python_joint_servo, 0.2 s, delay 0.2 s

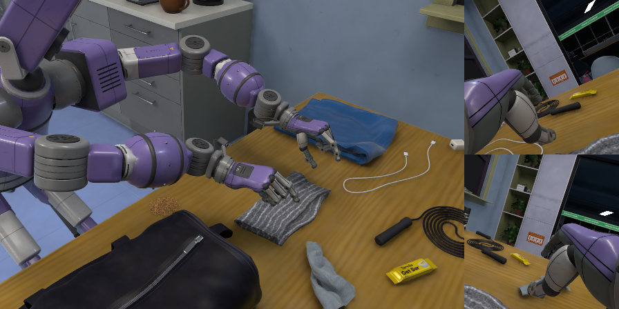R joints 130 -7 -111 67 -164 57 -59, 718 187 122, 61 31 -73, 78 -9 62, 36, tips 15 12 125, 15 82 125, 6 43 74, -10 40 66. L joints -45 117 66 77 2 -7 105, 738 394 123, 62 -13 -77, -78 -5 -62, 37, tips 15 -11 124, 15 -82 125, 6 -44 74, -10 -40 66. Torso joints 266. Camera 968 -466 716, -42 71 -57, 84 54 4
right.servo_j([2.276, -0.118, -1.932, 1.162, -2.858, 1.004, -1.034])
right.gripper.move(0.036)
right.move_thumb(0.015, 0.012, 0.125)
right.move_index(0.015, 0.082, 0.125)
right.move_middle(0.006, 0.043, 0.074)
right.move_ring(-0.010, 0.040, 0.066)
left.servo_j([-0.791, 2.034, 1.155, 1.346, 0.036, -0.123, 1.837])
left.gripper.move(0.037)
left.move_thumb(0.015, -0.011, 0.124)
left.move_index(0.015, -0.082, 0.125)
left.move_middle(0.006, -0.044, 0.074)
left.move_ring(-0.010, -0.040, 0.066)
torso.move(0.266)

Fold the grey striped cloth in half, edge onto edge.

right.servo_j([2.286, -0.087, -1.868, 1.254, -2.858, 1.076, -1.079])
right.gripper.move(0.037)
right.move_thumb(0.015, 0.011, 0.125)
right.move_index(0.015, 0.083, 0.125)
right.move_ring(-0.010, 0.041, 0.066)
left.servo_j([-0.639, 1.985, 1.015, 1.439, 0.105, -0.141, 1.803])
left.gripper.move(0.038)
left.move_thumb(0.015, -0.010, 0.124)
left.move_index(0.015, -0.083, 0.125)
